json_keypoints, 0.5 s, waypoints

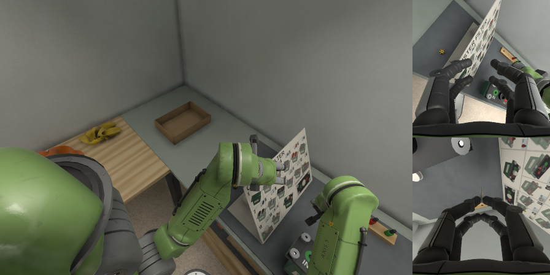R 483 -215 1028, 36 -22 -91, 59 80 4, 1, tips 19 -7 147, 18 10 147, -18 5 146, -18 -7 146. L 441 4 1155, 56 -30 -77, 11 -89 44, 32, tips 19 24 147, 18 -24 147, -18 -24 147, -18 24 147. Base. Camera 102 36 1635, 60 31 -74, 46 -89 0
{"right": {"points": [439.5, -188.4, 1136.6, 476.4, -223.1, 1027.4, 488.8, -206.3, 1028.2], "thumb": [18.8, -7.0, 147.1], "index": [18.4, 9.9, 147.2], "middle": [-18.4, 5.3, 146.2], "ring": [-18.4, -7.4, 145.8]}, "left": {"points": [372.8, 40.4, 1247.0, 443.6, -19.2, 1166.2, 437.6, 27.5, 1143.4], "thumb": [18.6, 24.0, 146.7], "index": [18.4, -24.3, 146.7], "middle": [-18.4, -24.1, 146.7], "ring": [-18.4, 23.8, 146.6]}, "base": [0.0, 0.0, 0.000]}

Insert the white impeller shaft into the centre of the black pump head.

{"right": {"points": [394.9, -160.2, 1153.7, 432.2, -194.4, 1044.5, 442.5, -177.3, 1044.4], "thumb": [18.8, -1.5, 144.8], "index": [18.4, 2.5, 144.0], "middle": [-18.4, 1.4, 144.2], "ring": [-18.4, -3.4, 143.9]}, "left": {"points": [372.8, 40.2, 1247.0, 443.6, -19.5, 1166.3, 437.6, 27.3, 1143.5], "index": [18.4, -24.6, 146.4], "middle": [-18.4, -23.6, 146.7], "ring": [-18.4, 23.9, 146.5]}, "base": [0.0, -0.1, 0.000]}
